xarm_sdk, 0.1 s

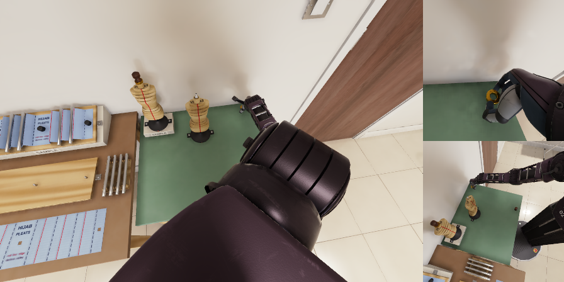R 357 -609 27, 30 6 -95, 19 -98 0, 14, tips 14 20 91, 14 56 92, 5 37 56, -8 33 51, -18 33 46. Base. Head -49 61. Camera 94 -54 729, 32 -37 -87, -76 -65 0
arm.set_servo_cartesian([357.2, -608.5, 26.7, -179.9, -17.9, 11.1])
arm.set_gripper_position(143)
arm.move_thumb(14.3, 20.4, 90.8)
arm.move_index(14.3, 56.2, 91.7)
arm.move_middle(5.3, 36.8, 55.8)
arm.move_ring(-8.0, 33.4, 50.7)
arm.move_little(-17.5, 33.1, 45.7)
base.move(0.0, 0.0, 0.0)
head.move(-49.2, 60.6)

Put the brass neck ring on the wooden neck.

arm.set_servo_cartesian([366.4, -575.6, 80.1, -179.8, -17.9, 18.1])
arm.set_gripper_position(0)
arm.move_thumb(14.3, 22.4, 89.3)
arm.move_index(15.3, 49.2, 89.7)
arm.move_middle(5.3, 36.8, 53.8)
arm.move_ring(-8.0, 34.4, 48.7)
arm.move_little(-17.5, 34.1, 43.7)
base.move(-0.2, -0.1, 0.0)
head.move(-49.1, 60.6)
